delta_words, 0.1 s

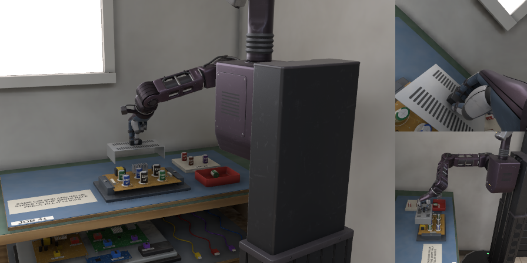R -202 407 1510, -2 100 4, -42 -5 91, 7, tips 13 29 104, 20 49 105, 5 49 105, -8 32 50, -18 33 44. Base. Camera 566, 0 24 97, 100 -1 0

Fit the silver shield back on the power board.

R right 21 down 5 near 43 tipaway 0 close 7t508543469i495476487m498477485r500500500l500500500 B500500500
